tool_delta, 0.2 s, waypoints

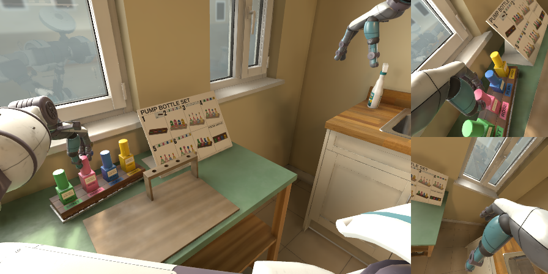R 501 135 813, 0 100 0, -24 0 97, 119, tips 21 -14 152, 30 130 154, 6 130 155. L -437 439 683, -2 100 1, 6 1 -100, 23, tips 21 -36 153, 34 -80 154, 8 -78 154. Base. Camera 1455, -1 46 89, 100 2 0

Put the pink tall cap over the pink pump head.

R501502500500500500500t500500500 L500500501499500500485t502473491i497514496m500512495 B500500500
